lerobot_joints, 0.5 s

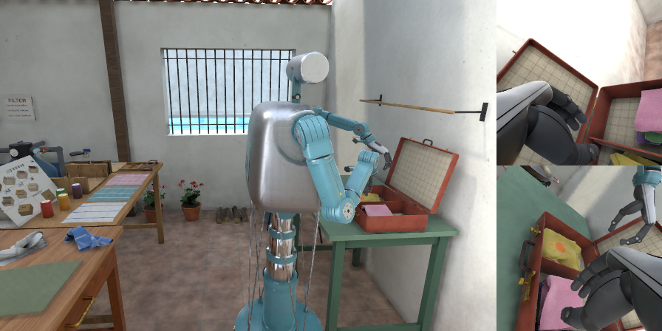R joints 20 5 -36 117 -157 83 166, 395 17 200, 13 6 -99, 53 84 12, 26, tips 15 26 124, 21 67 125, 4 67 125. L joints 92 51 -102 95 86 -36 2, 545 199 259, 6 -4 -100, -72 69 -8, 33, tips 15 -23 124, 21 -71 125, 4 -71 125. Torso joints 400. Base. Camera -255 -1202 682, 8 96 -27, 100 -8 0
{"right_j1.pos": 20.1, "right_j2.pos": 5.1, "right_j3.pos": -35.6, "right_j4.pos": 117.5, "right_j5.pos": -156.7, "right_j6.pos": 83.5, "right_j7.pos": 166.5, "right_grip.pos": 27, "right_thumb_x.pos": 15.2, "right_thumb_y.pos": 26.4, "right_thumb_z.pos": 124.3, "right_index_x.pos": 21.0, "right_index_y.pos": 67.4, "right_index_z.pos": 125.2, "right_middle_x.pos": 3.9, "right_middle_y.pos": 67.3, "right_middle_z.pos": 124.9, "left_j1.pos": 92.1, "left_j2.pos": 51.3, "left_j3.pos": -101.7, "left_j4.pos": 95.1, "left_j5.pos": 86.2, "left_j6.pos": -35.9, "left_j7.pos": 1.5, "left_grip.pos": 35, "left_thumb_x.pos": 15.3, "left_thumb_y.pos": -22.9, "left_thumb_z.pos": 124.2, "left_index_x.pos": 21.3, "left_index_y.pos": -71.1, "left_index_z.pos": 125.0, "left_middle_x.pos": 4.1, "left_middle_y.pos": -70.9, "left_middle_z.pos": 125.0, "t1.pos": 399.7, "forward.pos": 0.0, "left.pos": 0.0, "turn_left.pos": 0.0}

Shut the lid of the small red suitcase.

{"right_j1.pos": 7.3, "right_j2.pos": 14.3, "right_j3.pos": -39.0, "right_j4.pos": 122.4, "right_j5.pos": -153.2, "right_j6.pos": 58.1, "right_j7.pos": 149.7, "right_grip.pos": 27, "right_thumb_x.pos": 15.1, "right_thumb_y.pos": 26.7, "right_thumb_z.pos": 124.3, "right_index_x.pos": 21.1, "right_index_y.pos": 68.0, "right_index_z.pos": 125.9, "right_middle_x.pos": 3.9, "right_middle_y.pos": 67.1, "right_middle_z.pos": 125.0, "left_j1.pos": 98.6, "left_j2.pos": 50.7, "left_j3.pos": -96.6, "left_j4.pos": 97.9, "left_j5.pos": 66.4, "left_j6.pos": -41.2, "left_j7.pos": 34.3, "left_grip.pos": 35, "left_thumb_x.pos": 15.4, "left_thumb_y.pos": -22.3, "left_thumb_z.pos": 124.2, "left_index_x.pos": 21.2, "left_index_y.pos": -71.5, "left_index_z.pos": 124.9, "left_middle_x.pos": 4.2, "left_middle_y.pos": -71.2, "left_middle_z.pos": 124.9, "t1.pos": 399.2, "forward.pos": 0.0, "left.pos": 0.0, "turn_left.pos": 0.0}
